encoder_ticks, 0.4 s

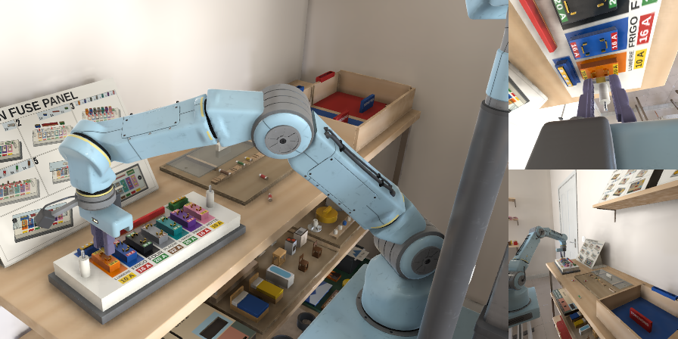R joints -53 41 -20 70 -10 84 101, 511 409 95, 0 0 -100, -100 6 0, 22. Torso joints 425. Base. Camera -158 892 677, 50 -73 -47, -81 -59 5
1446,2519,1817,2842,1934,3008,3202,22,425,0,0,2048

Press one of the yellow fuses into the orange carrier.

1447,2521,1818,2846,1937,3001,3203,0,425,0,0,2048
